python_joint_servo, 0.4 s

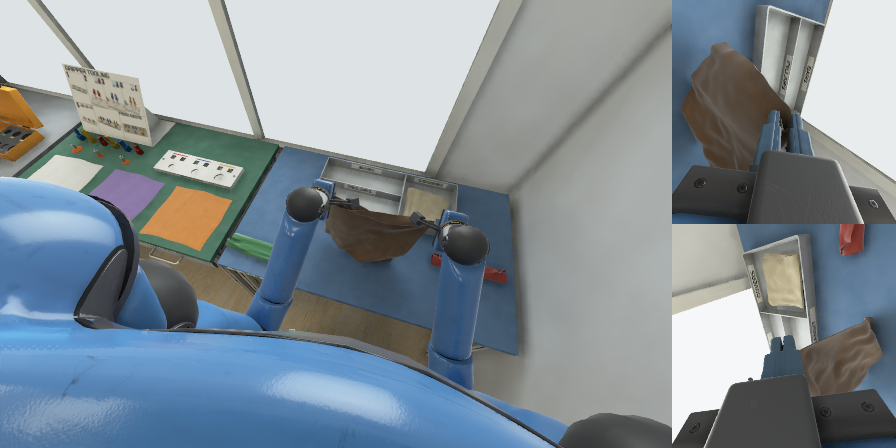R joints -13 -1 132 -8 -89 100, 517 -151 302, 68 0 -74, -74 0 -68, 2. L joints -9 -2 133 -6 -89 97, 516 168 304, 68 0 -73, 73 0 68, 12. Torso joints 808. Base. Camera 95 20 897, 49 15 -86, 29 -96 0
right.servo_j([-0.220, -0.025, 2.303, -0.145, -1.547, 1.739])
right.gripper.move(0.002)
left.servo_j([-0.164, -0.035, 2.321, -0.109, -1.545, 1.696])
left.gripper.move(0.012)
torso.move(0.808)
base.move(0.000, 0.000, 0.000)

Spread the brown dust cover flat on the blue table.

right.servo_j([-0.201, 0.033, 2.288, -0.143, -1.505, 1.720])
right.gripper.move(0.003)
left.servo_j([-0.153, 0.029, 2.306, -0.111, -1.514, 1.681])
left.gripper.move(0.006)
